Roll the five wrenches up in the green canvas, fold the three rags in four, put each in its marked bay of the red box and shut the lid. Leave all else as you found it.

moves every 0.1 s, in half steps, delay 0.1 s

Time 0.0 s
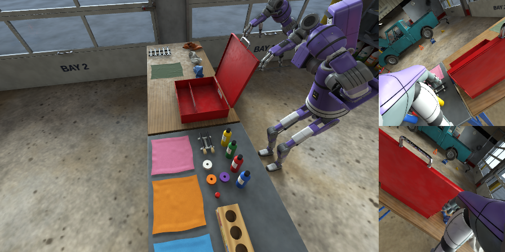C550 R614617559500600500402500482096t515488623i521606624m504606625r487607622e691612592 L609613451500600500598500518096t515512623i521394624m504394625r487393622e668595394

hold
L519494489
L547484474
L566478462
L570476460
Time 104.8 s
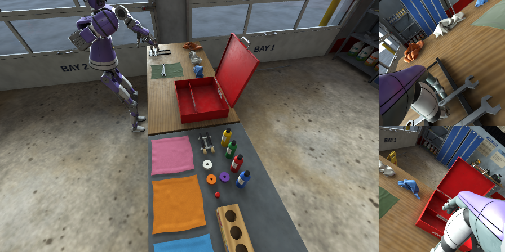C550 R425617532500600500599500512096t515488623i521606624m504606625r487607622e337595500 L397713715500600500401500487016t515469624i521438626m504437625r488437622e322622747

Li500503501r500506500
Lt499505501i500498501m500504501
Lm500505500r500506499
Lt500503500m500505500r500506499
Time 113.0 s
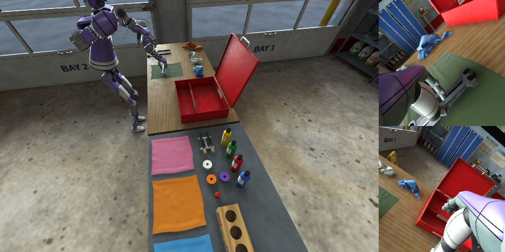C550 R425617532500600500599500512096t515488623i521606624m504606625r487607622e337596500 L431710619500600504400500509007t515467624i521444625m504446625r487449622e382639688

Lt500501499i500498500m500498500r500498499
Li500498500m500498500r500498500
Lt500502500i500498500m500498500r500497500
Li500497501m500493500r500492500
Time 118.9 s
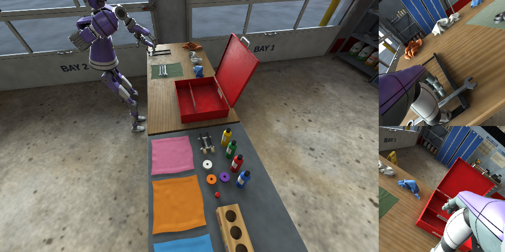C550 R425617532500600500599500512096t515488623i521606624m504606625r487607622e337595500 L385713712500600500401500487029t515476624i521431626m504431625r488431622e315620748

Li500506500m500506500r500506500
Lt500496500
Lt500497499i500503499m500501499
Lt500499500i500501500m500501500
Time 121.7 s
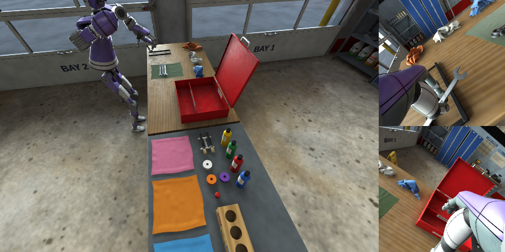C550 R425617532500600500599500512096t515488623i521606624m504606625r487607622e337595500 L388702706500600499401500488000t516462624i520447625m504448624r487449621e314618749

L530480438t499489496m500501499e567512490
L537496426500502500500t499488496i499507497m500503499r501504498
L540500420500504500500i499506498
L539502418500504500500
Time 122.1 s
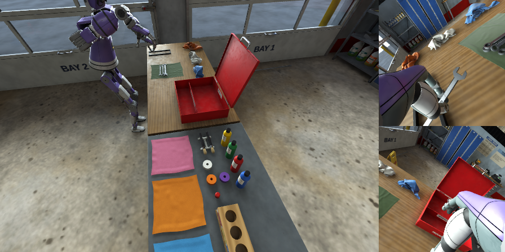C550 R425617532500600500599500512096t515488623i521606624m504606625r487607622e337596500 L395699691500600499401500489000t516462623i521449625m504449624r487449621e327621747

L539502418m500501499
L538502419500504500500e587522455
L539502421e581518449
L540502420500504500500e576520445
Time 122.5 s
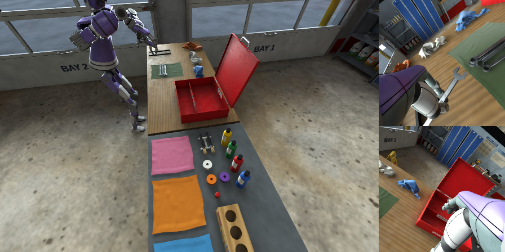C550 R425617532500600500599500512096t515488623i521606624m504606625r487607622e337596500 L404700673500600499400500492000t516462624i520449625m504449624r487450621e347627739

L538502419e572520441
L538502419500504500500e567518436
L539500418e560516433
L539502418499504498500e555514429
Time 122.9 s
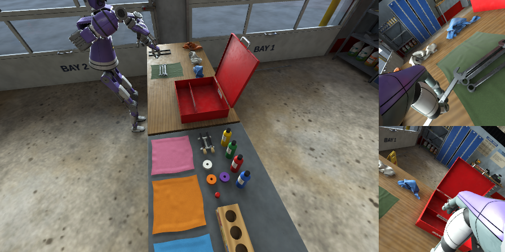C550 R425617532500600500599500512096t515488623i521606624m504606625r487607622e337596500 L413700656500600500400500494000t516462624i520449625m504449624r487450621e363631726

L539502421
L540500420499504498500
L538502419500504500500
L537502422e536506424
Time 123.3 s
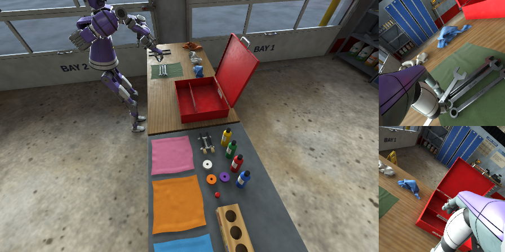C550 R425617532500600500599500512096t515488623i521606624m504606625r487607622e337595500 L422701638500600499400500497000t516462624i520449625m504449624r487450621e374634710

L527506440t498489496m500502499e527504440
L517512459
L514516468499502498500
L516514469
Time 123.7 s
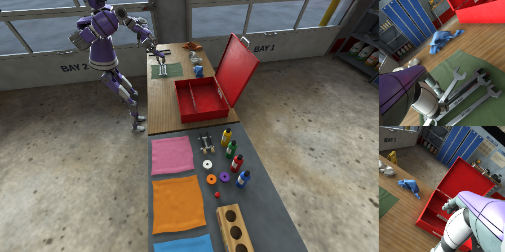C550 R425617532500600500599500512096t515488623i521606624m504606625r487607622e337595500 L427703626500600500400500497000t516462624i520449625m504449624r487450621e380636697

L514516468
L512516469
L508508481
hold
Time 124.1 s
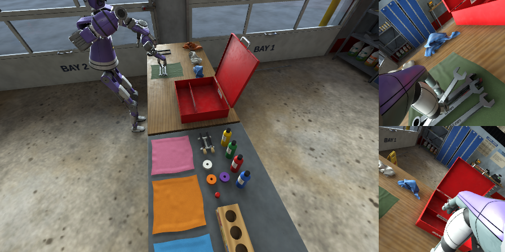C550 R425617532500600500599500512096t515488623i521606624m504606625r487607622e337595500 L431706619500600499400500498000t516462624i520449625m504449624r487450621e382639689

L500500500
hold
L500500500502500499500
L500502500507500500500
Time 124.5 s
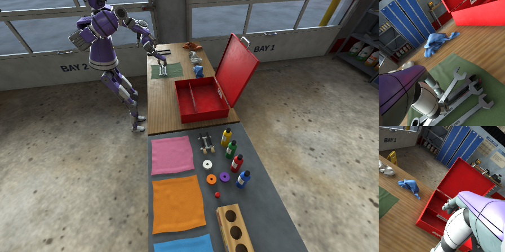C550 R425617532500600500599500512096t515488623i521606624m504606625r487607622e337595500 L431706619500600499400500498000t516462624i520449625m504449624r487450621e382639688

L499504498514500501500
L499504498517500501500
L499504498516502500500t497489496i500505498r501504498
L499506498516502500500e507490473
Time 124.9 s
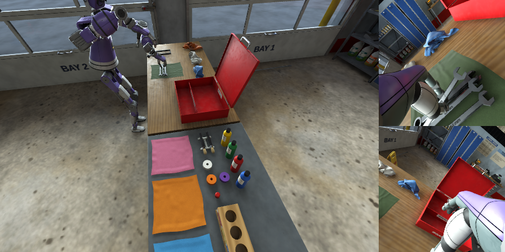C550 R425617532500600500599500512096t515488623i521606624m504606625r487607622e337595500 L430707619500600509400500498000t516462624i520449625m504449624r487450621e383639684

L499506498518502499500
L499504498516502500500
L499506498517500501500
L499502498
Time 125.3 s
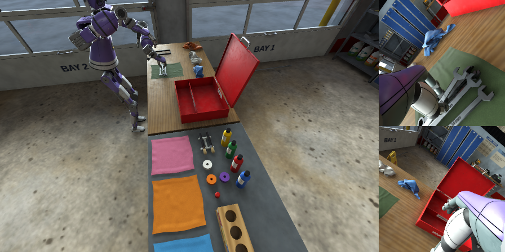C550 R425617532500600500599500512096t515488623i521606624m504606625r487607622e337595500 L430709619500598522400500500000t515462623i521449625m504449624r487450621e384637678

hold
hold
hold
hold
L500502500500502500500
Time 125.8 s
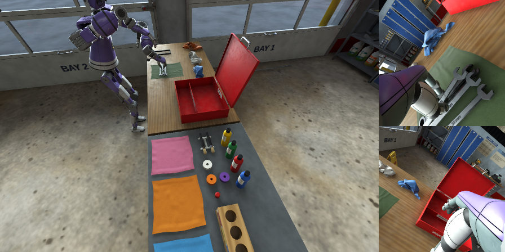C550 R425617532500600500599500512096t515488623i521606624m504606625r487607622e337595500 L430709619500597525400500499000t515462623i521449625m504449624r487450621e384637676

L500504500
L500506500
L500504500
L500504500
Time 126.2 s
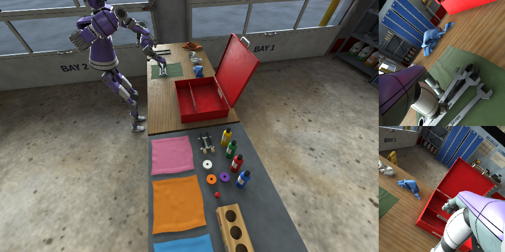C550 R425617532500600500599500512096t515488623i521606624m504606625r487607622e337595500 L430710619500597525400500500000t515462623i521449625m504449624r487450621e384638676

L500504500
L500504500
hold
L500504500
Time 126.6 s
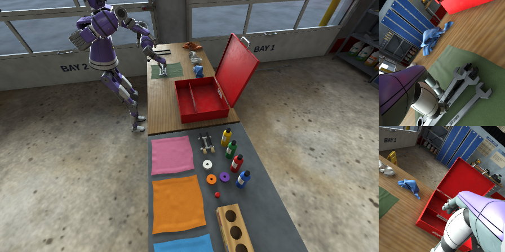C550 R425617532500600500599500512096t515488623i521606624m504606625r487607622e337595500 L430710619500597525400500500000t515462623i521449625m504449624r487450621e384638676

L500506500
L500498500
hold
Lm501503499
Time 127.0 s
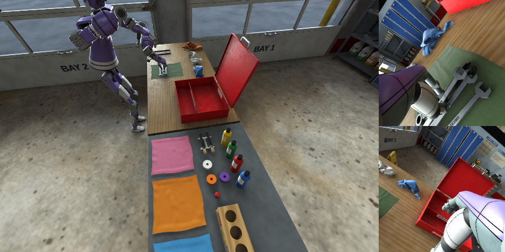C550 R425617532500600500599500512096t515488623i521606624m504606625r487607622e337595500 L430711619500597525400500500000t515462623i521449625m504449624r487450621e384639676

hold
hold
hold
L498500501t498492498i500503499m500501499r501503498
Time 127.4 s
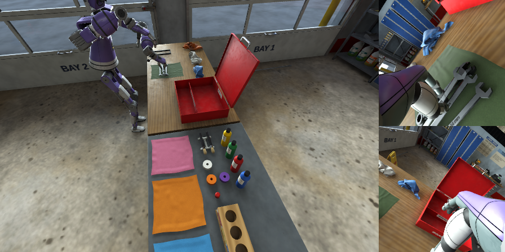C550 R425617532500600500599500512096t515488623i521606624m504606625r487607622e337595500 L430710619500597525400500500000t515462623i521449625m505450624r488450621e384638676

Lt499498500i500501500r500501500
Lt500501500i500499500m500499500r500499500
Lm500499500r500499500
Lt500501499i500498499m500498500r500498500
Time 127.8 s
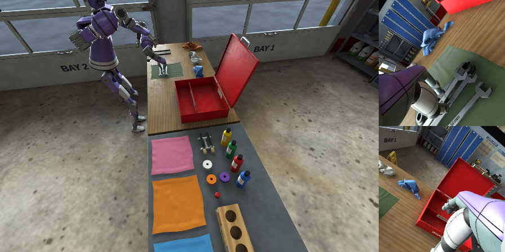C550 R425617532500600500599500512096t515488623i521606624m504606625r487607622e337595500 L430710619500597525400500500000t515464624i521448625m505449624r487449621e384638676

Li500499500
Lt500502500i500498500m500498500r500498500
Lt500502500i500497500m500498500r500498500
hold
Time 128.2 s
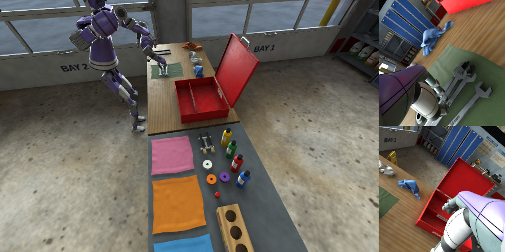C550 R425617532500600500599500512096t515488623i521606624m504606625r487607622e337595500 L430711619500597525400500500004t516465624i521446625m505447624r487447621e384639676

hold
Lt500502500i500496500m500496500r500496500
Lt500501500i500495500m500494500r500493500
Lt500502501i500494501m500493501r500492500
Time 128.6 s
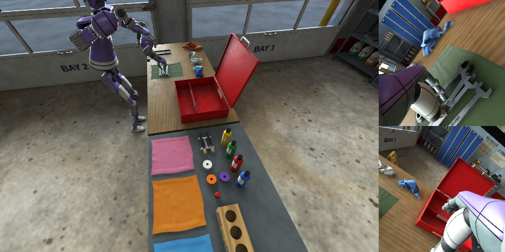C550 R425617532500600500599500512096t515488623i521606624m504606625r487607622e337595500 L430710619500597525400500500008t516467624i521442625m505445624r487444621e384638676

Lm499495501r500494500
Lt500504500i500496500m499495501r500495500
Li500498500
hold
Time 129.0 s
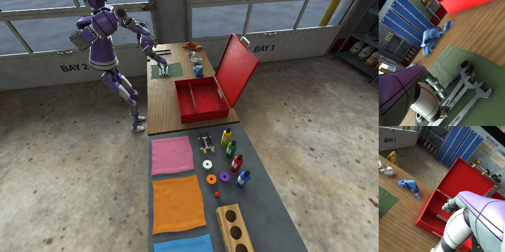C550 R425617532500600500599500512096t515488623i521606624m504606625r487607622e337595500 L430710619500597525400500500018t515469624i521436625m504437625r487436621e384638676

hold
L500498500i500499500m500499500r500499500
L499488503496498500500
L497478507493496500500t500501501i500499500m500499500r500499500
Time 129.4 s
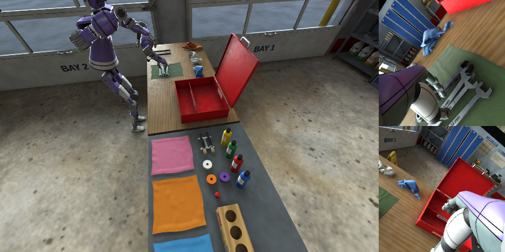C550 R425617532500600500599500512096t515488623i521606624m504606625r487607622e337595500 L430710619500597524400500500022t515472624i521434625m504435625r487434621e384638676

L495474508492496498500m500499500
L495474508490494499500t500502500i500499500m500498500r500499500
L495474508491494501500t500501500m500499500
L497478507494496501500
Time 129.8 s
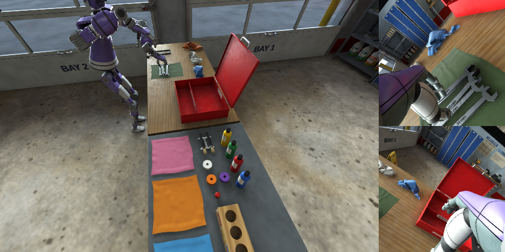C550 R425617532500600500599500512096t515488623i521606624m504606625r487607622e337595500 L429704621500598518400501496025t515473624i521433625m504433625r487433621e384637681

L499486503496498500500
hold
hold
R495532526t500503501i500497501m500497500r500497500 L491496512498498501500i500499500m500499500r500499500
